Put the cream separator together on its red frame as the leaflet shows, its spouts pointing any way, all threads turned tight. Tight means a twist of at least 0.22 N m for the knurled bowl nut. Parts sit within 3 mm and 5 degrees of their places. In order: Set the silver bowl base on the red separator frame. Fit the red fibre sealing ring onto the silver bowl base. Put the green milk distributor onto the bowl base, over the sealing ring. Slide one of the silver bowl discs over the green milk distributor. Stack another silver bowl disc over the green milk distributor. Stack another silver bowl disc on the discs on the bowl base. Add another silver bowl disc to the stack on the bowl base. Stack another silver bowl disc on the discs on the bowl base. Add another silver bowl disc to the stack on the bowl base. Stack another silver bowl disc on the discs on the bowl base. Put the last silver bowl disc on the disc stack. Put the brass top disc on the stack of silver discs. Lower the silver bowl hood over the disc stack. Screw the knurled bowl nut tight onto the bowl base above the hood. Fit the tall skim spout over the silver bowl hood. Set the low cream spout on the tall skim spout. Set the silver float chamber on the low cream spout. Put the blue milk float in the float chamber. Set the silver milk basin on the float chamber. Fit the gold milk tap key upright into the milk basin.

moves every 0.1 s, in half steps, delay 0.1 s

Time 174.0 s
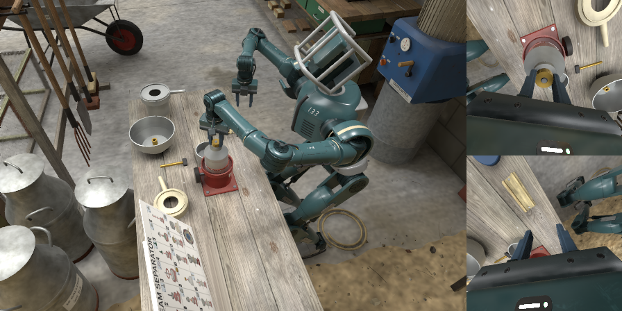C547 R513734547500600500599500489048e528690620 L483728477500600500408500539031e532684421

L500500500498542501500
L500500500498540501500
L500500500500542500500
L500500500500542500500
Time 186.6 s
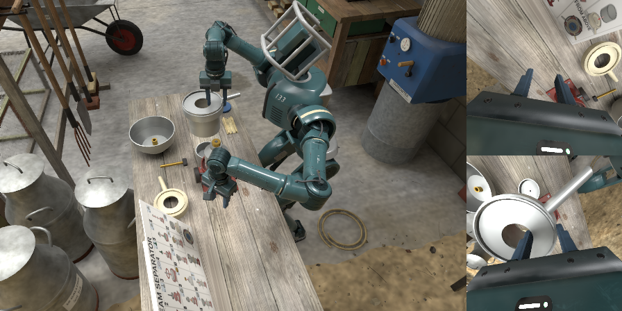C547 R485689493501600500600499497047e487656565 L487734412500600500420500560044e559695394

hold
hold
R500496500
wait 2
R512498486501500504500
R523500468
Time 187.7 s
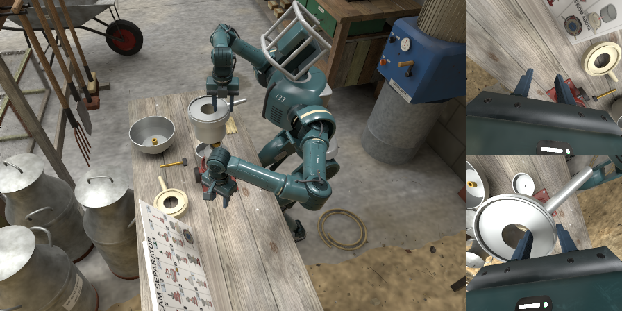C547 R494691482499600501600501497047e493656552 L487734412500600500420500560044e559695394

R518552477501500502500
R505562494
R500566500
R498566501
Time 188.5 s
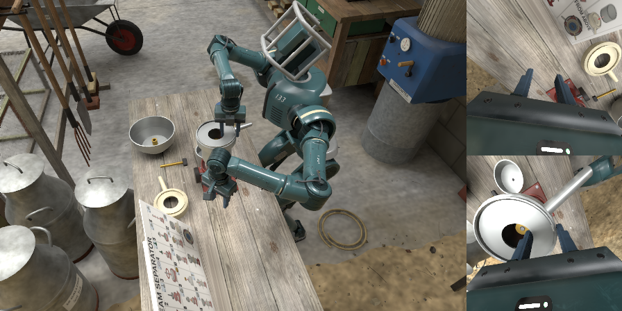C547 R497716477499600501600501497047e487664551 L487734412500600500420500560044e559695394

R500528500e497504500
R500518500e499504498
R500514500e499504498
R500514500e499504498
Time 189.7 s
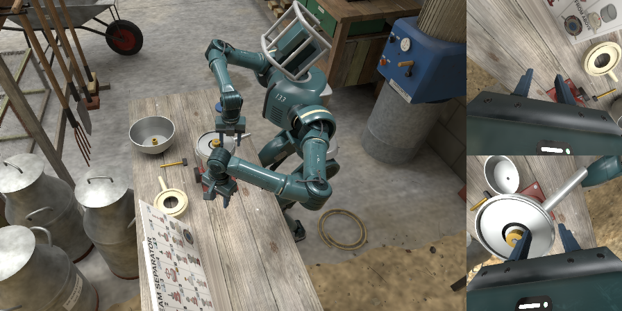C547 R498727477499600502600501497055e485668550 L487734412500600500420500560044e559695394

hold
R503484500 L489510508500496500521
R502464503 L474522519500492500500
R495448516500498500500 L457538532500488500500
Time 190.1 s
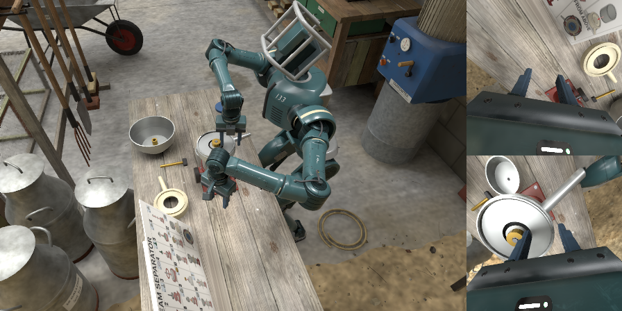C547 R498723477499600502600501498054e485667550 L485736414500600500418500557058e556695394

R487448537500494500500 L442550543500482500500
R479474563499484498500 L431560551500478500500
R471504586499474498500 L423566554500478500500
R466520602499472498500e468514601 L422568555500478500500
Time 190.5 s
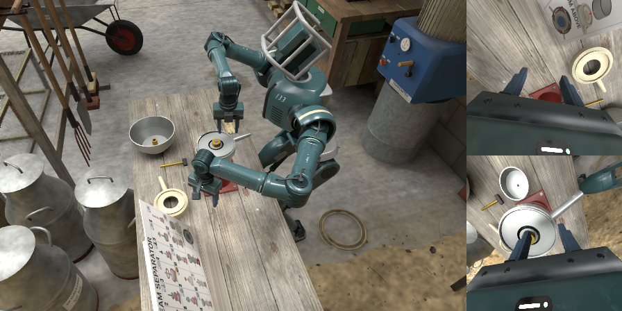C547 R495717487499600501600501506054e483664558 L473747422500600500411500546065e546696397

R465524608502472499500e474518609 L424566556500476500500
R466526612502470499500e480526611 L431560551501478502500
R465526611502470499500e487532614 L440552544501482502500
R465524611500472497500e497534614 L455536530500486500500
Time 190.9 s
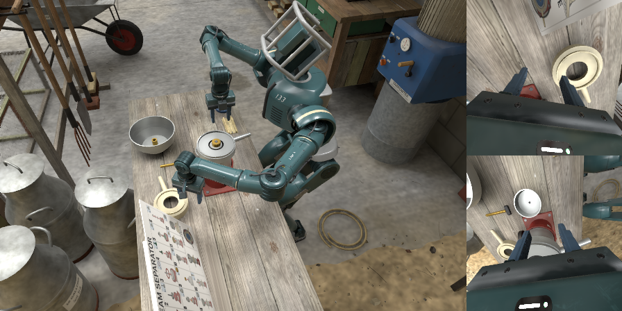C547 R487722510499600500596501528054e477669582 L457760433500600500405500531065e529700406

R465524611502472499500 L470522520500492500500
R465524611500470500500 L486512511500496503500
R465524611500470500500
R465524611500472500500
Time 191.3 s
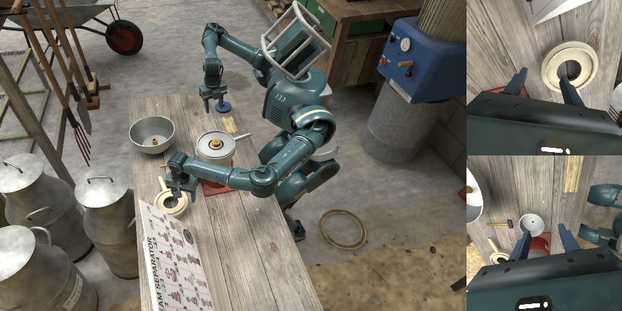C547 R477728537499600500587501550054e480680612 L452765437500600500403500526065e522703411

R465524608502472499500
R466522599502474499500e547534584
R471520586500478500500e547528570
R480514564500482500500e536522548
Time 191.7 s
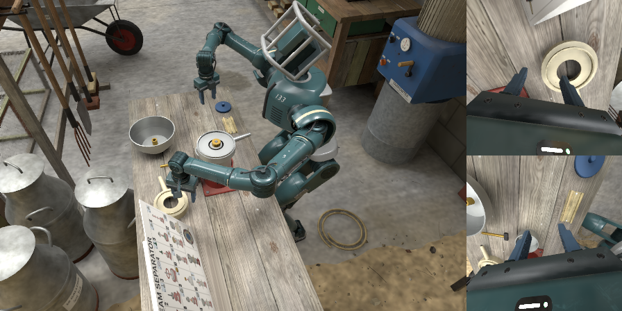C547 R471732556500600500577500564054e487686627 L452765437499600500403500526065e522703411

R488508541500488500500e523514528
R491504519
hold
R500500500
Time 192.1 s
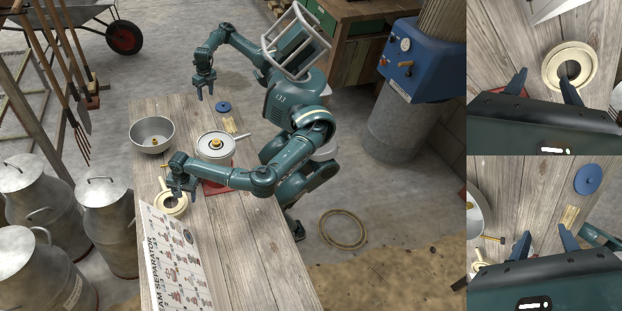C547 R468734564500600500572500569054e493690635 L452765437499600500403500526065e522703411

hold
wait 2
L488506494500518497500
L476512488500536497500
L476524488500534500500
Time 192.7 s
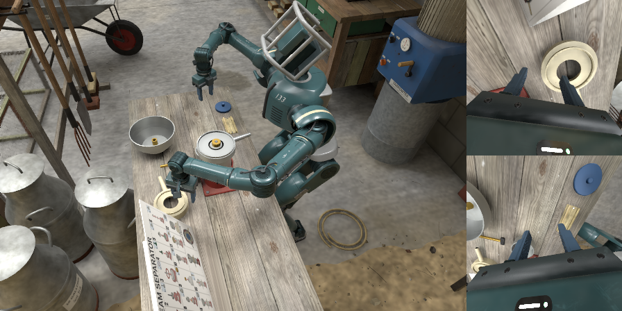C547 R469734564500600500572500569054e493690635 L451765437500600500405500530065e522703412

L484534492500524500490
L492544496500512500500
L496546498
L500538500
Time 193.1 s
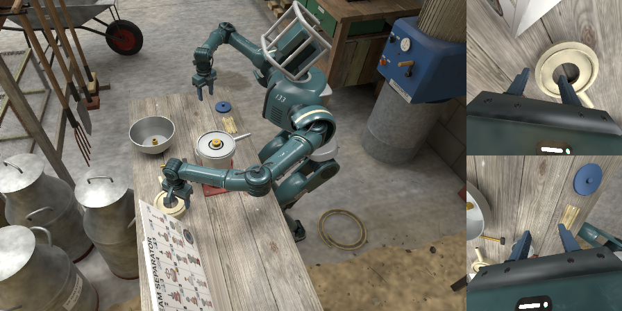C547 R468734564500600500572500569054e493690635 L447772435501600500412500548055e519707415

L500526500500500500473
L500512500
L500504500
hold
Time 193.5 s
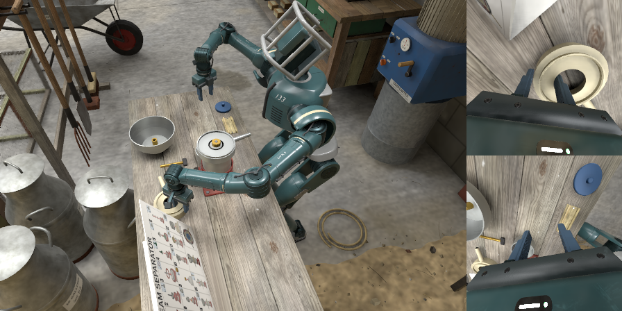C547 R468734564500600500572500569054e493690635 L447778435501600500412501548039e518710415

hold
hold
L500480500
L500458500
L498426501
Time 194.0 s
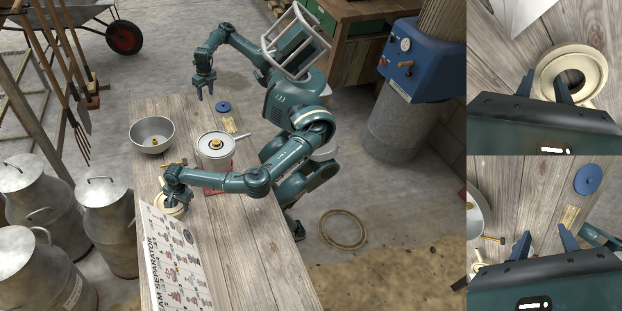C547 R468734564500600500572500569054e493690635 L448776434502600500412501548039e518709415

L501402502
L501384502e506444495
L501378504501502502500e507440500
L505378514500510503500
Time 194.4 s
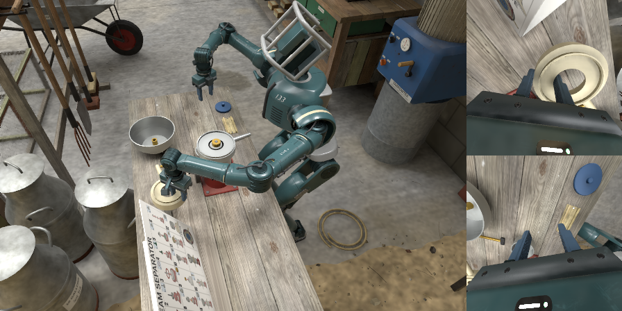C547 R468734564500600500572500569054e493690635 L448752435501600500413501548039e519697414

L512380526498520501500
L522388543500534500500
L527396557501546502500
L530406567501556502500
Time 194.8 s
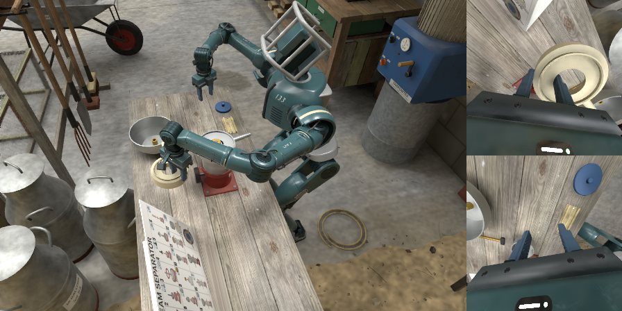C547 R468734564500600500572500569054e493690635 L451728443500600500427501568039e520687416

L533416572500560500500
L534436577500562500500e501454519
L535454578501564502500e502458516
L535472578501562502500e496476515
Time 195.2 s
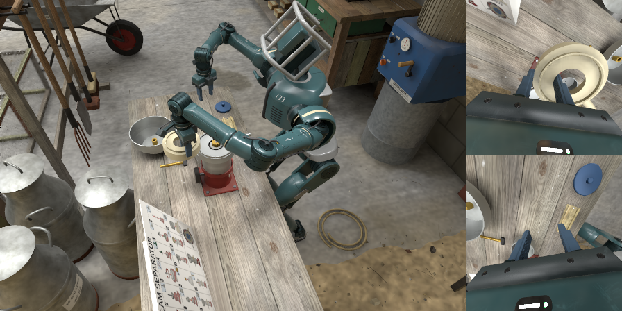C547 R468734564500600500572500569054e493690635 L458713460500600500465500594039e519678420

L533486572500558500500e496482515
L527494557500546500500e501478514
L517496540503532500500e500484510
L508498521503516500500
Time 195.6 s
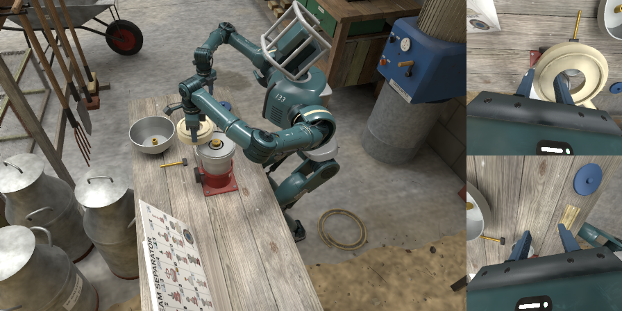C547 R469734564500600500572500569054e493690635 L464712472500600499500501600039e519674424

hold
hold
hold
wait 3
L517500493
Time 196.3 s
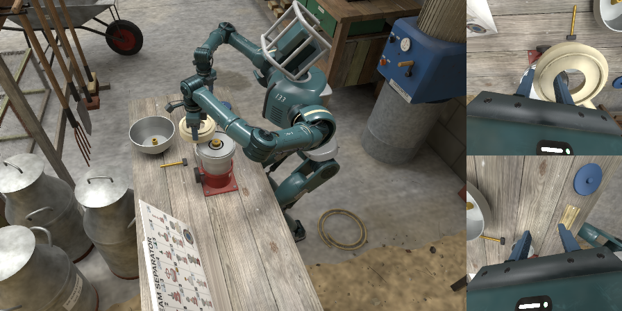C547 R468734564500600500572500569054e493690635 L464712473500600500502500600039e519674424

L533502483
L551502475
L561504472
L561506472
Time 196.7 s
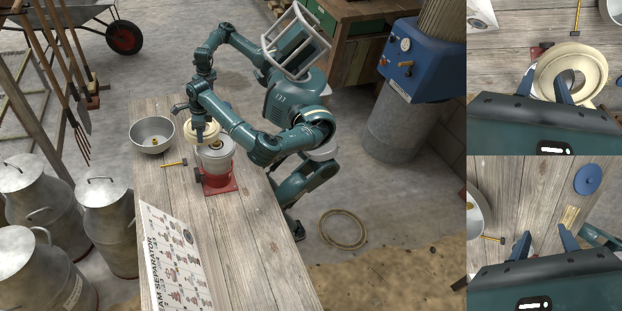C547 R468734564500600500572500569054e493690635 L471712470499600500502500600039e523675418

L554506475
L535512484
L517520493
L506524498
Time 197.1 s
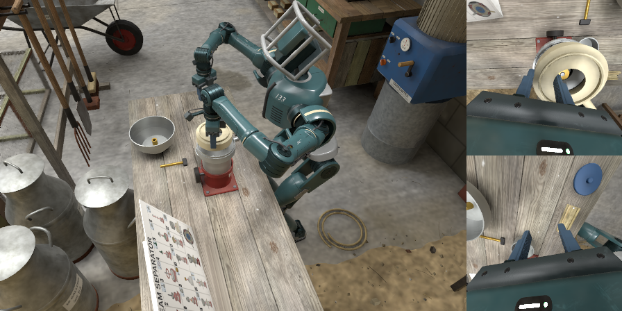C547 R469734564500600500572500569054e493690635 L482715465499600500502500600039e531678410

L502524499e504506495
L500520500e503502498
L500514500
L498512501
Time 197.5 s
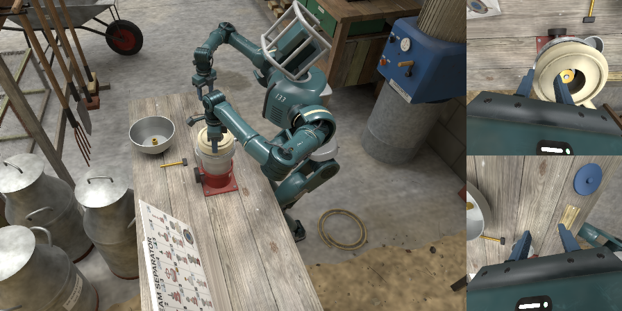C547 R468734564500600500572500569054e493690635 L483720464500600500502500600039e532679409

L500512500
L500508500
hold
hold
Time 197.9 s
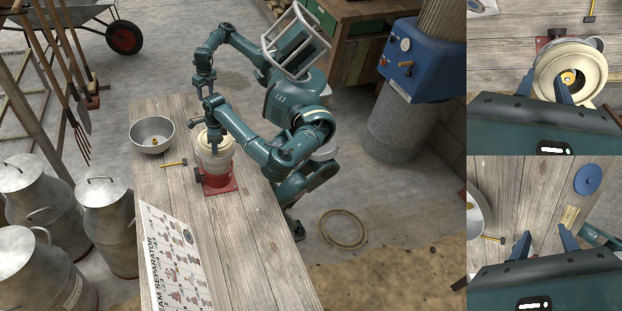C547 R468734564500600500572500569054e493690635 L483722464500600500502500600039e532680409

L500498500
hold
hold
hold
L500500500500500500513
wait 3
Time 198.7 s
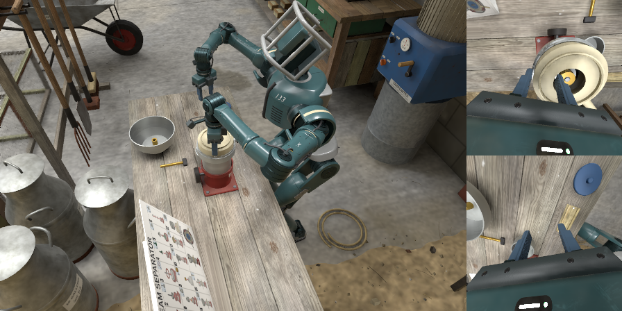C547 R469734564500600500572500569054e493690635 L483722464500600500502500600050e532680409

hold
hold
R502510486500494500478 L500484500
R505522469500486500500 L503466498
R505538449500476500500 L508450484500498500500
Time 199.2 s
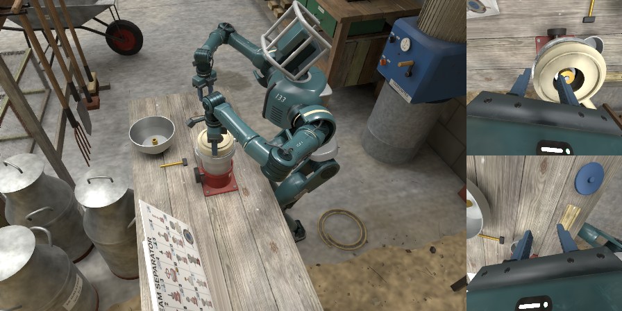C547 R469735562500600500570500571045e492690634 L483720464500600500502500600052e532679409

R506548434500470500500 L515448467500492500500
R506558421500466500500 L526470441500480500500
R507564412500462500500 L535500419500468500500
R509566408500460500500e450516415 L543516404502462499500e580526451
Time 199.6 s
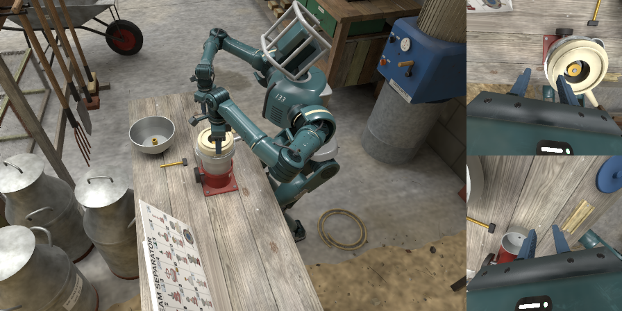C547 R470746547500600500552500586032e483692624 L487712455499600500492500600052e537678406

R509566411498460501500e456518413 L546520397502462499500e588530455
R506558421498464501500 L548520393500462500500e586538461
R506550434498470501500 L546520394499462498500e583540468
R503536450498478501500 L542518405499466498500e573532478
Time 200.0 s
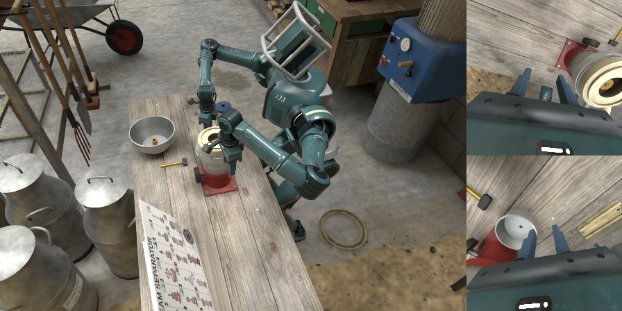C547 R472760529500600500526500597032e473696605 L497716433500600501463499593052e555685396

R503524468500486500500 L537514418499470498500
R501512484500492500500 L526512441500478500500
L517508463500486500500
L509502481
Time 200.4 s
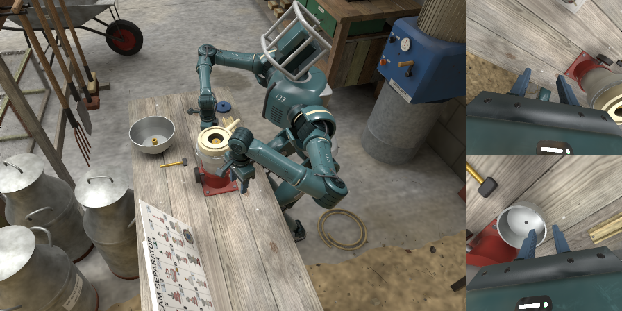C547 R473764523500600501516499599032e471699597 L504719417500600501446499584052e569691393

hold
hold
hold
hold
R500516500
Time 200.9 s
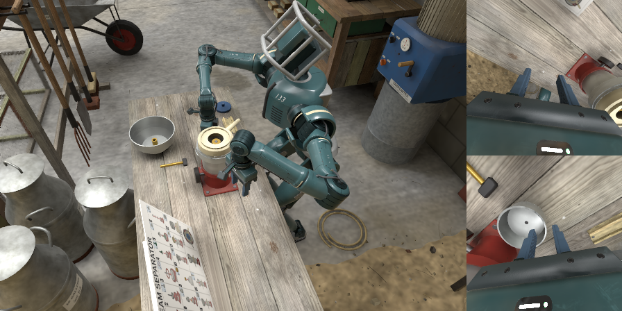C547 R473764523500600500516500599032e471699597 L505719416500600500445500583052e571692393

R500532503500502500486
R498542504
R498544504
R500536503
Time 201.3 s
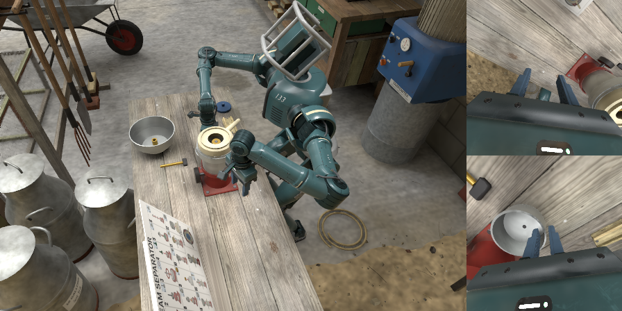C547 R472771523500600500517500598018e471702597 L505719416500600500445500583052e570692393

R501524502
R500512500
hold
hold
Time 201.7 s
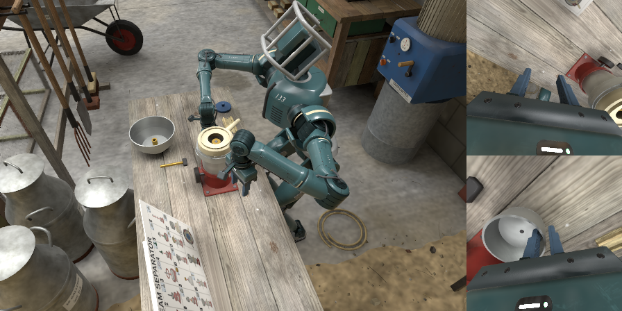C547 R472776523500600500517500598018e471705597 L505719416500600500445500583052e570692393

R500500500500500500482
hold
hold
hold
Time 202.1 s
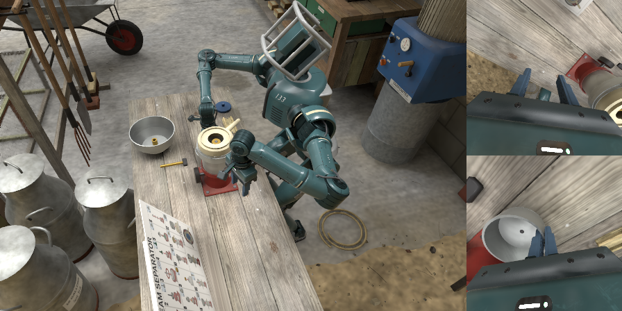C547 R472776523500600500517500598004e471705597 L505719416500600500445500583052e570692393

hold
hold
R500478500
R500452500
R496420498
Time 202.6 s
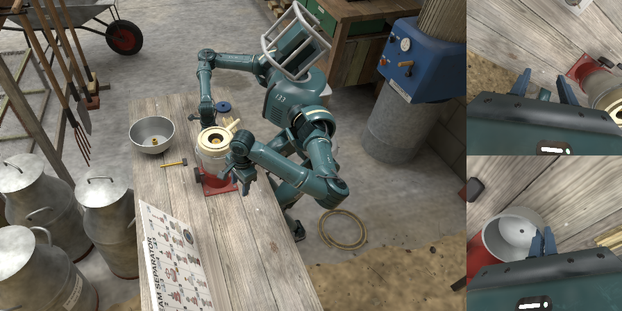C547 R472773524500600500517499598004e471704597 L505719416500600500445500583052e570692393

R492396496
R484380495498498501500
R475374493498496501500e509434498
R470372493500494500500
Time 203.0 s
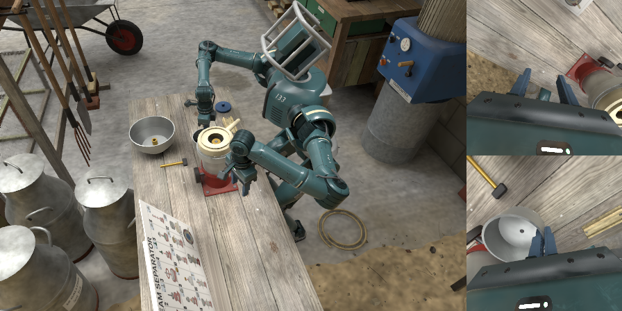C547 R469747523500600500516500599004e472691598 L505719416500600500445500583052e570692393

R468372491
R468374491498496501500
R472376486498494501500
R489388461498492501500
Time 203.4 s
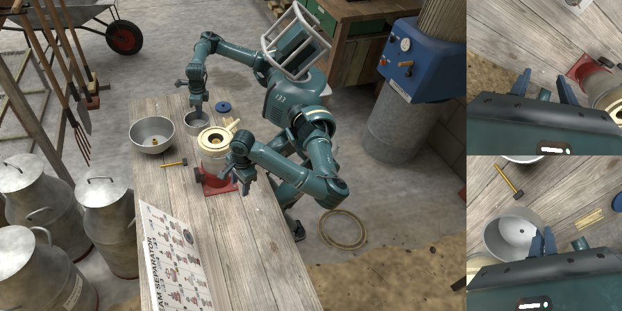C547 R463720521500600500512500599004e474679594 L505719416500600500445500583052e570692393

R509406431498490501500e517436428
R534434408500490500500e523434411
R551458398500492503500e522454405
R559482402498494501500e518476410
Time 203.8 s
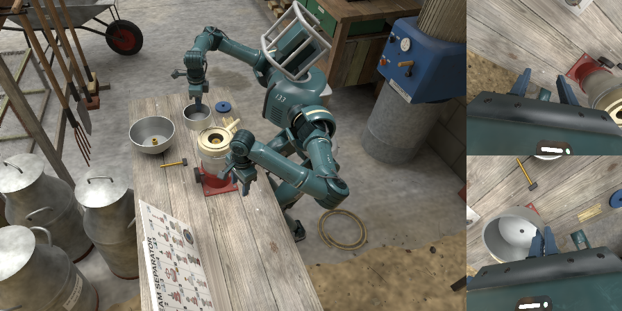C547 R469705503500600501505499600004e478667575 L505719416500600500445500583052e570692393

R557494413498496501500e519486421
R547500436498496501500e516494441
R531500457e511498462 L500500500
R513498480e505498484
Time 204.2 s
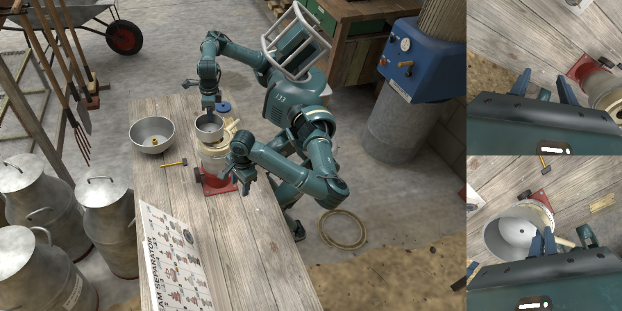C547 R479704489499600501502499600004e481666563 L505719416500600500445500583052e570692393

R504498495e502498496
hold
hold
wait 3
R512504506499500498500
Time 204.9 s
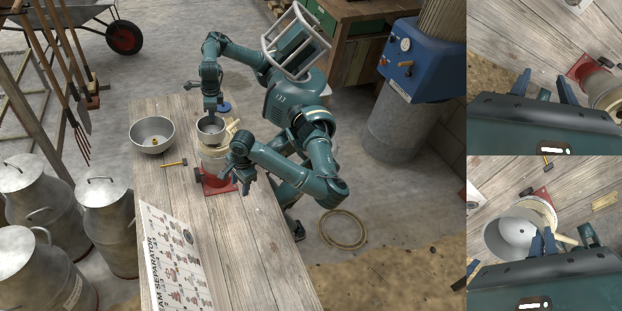C547 R480704488499600501502499600004e482665561 L505719416500600500445500583052e570692393

R521508512
R521516512
R513522508
R505522504
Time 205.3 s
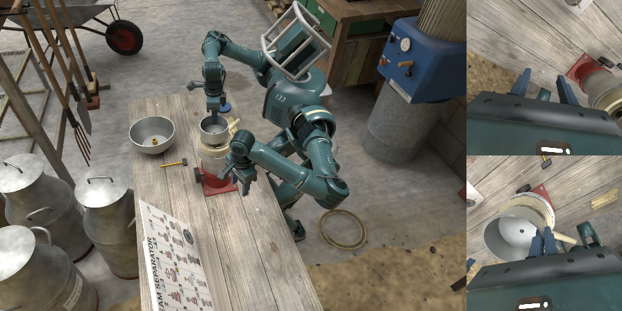C547 R483706490500600500502500600004e481666564 L505719416500600500445500583052e570692393

R501518502
R500516500
R500514500
R500510500
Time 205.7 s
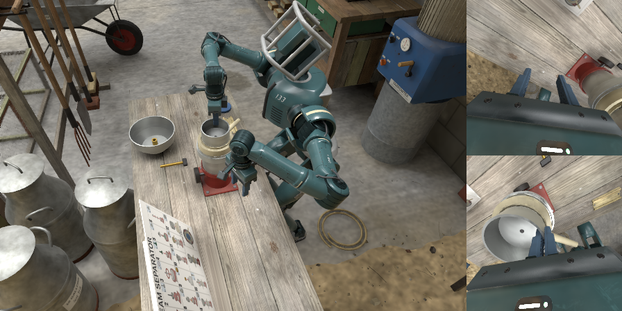C547 R484711490500600500502500600004e480668565 L505719416500600500445500583052e570692393

hold
hold
R500498500
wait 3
R500500500500500500516
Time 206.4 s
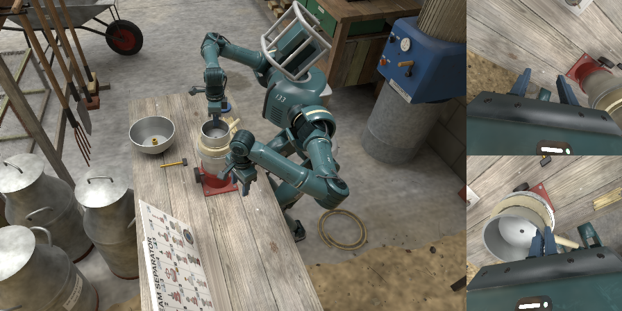C547 R484712490500600500502500600004e480668565 L505719416500600500445500583052e570692393

hold
hold
hold
hold
